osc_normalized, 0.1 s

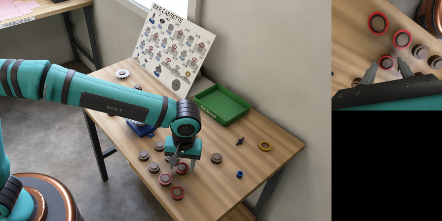R 531 -523 27, 0 0 -100, -57 82 0, 56. Base. Camera 97 -847 789, 54 49 -69, 68 -73 0

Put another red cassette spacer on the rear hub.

[0.000, 0.000, 0.000, 0.000, 0.000, 0.000, 0.71, 0.000, 0.000, 0.000]
